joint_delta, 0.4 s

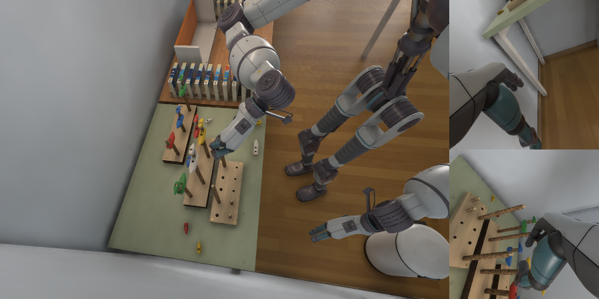R joints 67 27 -77 126 4 -93 27, 587 37 986, 47 -40 -79, 72 68 9, 21, tips 24 30 133, 25 86 135, 9 54 92. L joints -32 13 18 121 30 -41 -13, 248 382 652, 0 0 -100, -100 0 0, 119, tips 21 14 152, 30 -130 154, 6 -130 154. Torso joints 530. Base. Camera 621 402 1627, -6 -46 -89, -96 28 -8

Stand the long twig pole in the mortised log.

R425564666452801692545501t500500500i500500500m500500500 Lt500500500i500500500m500500500 B500500500
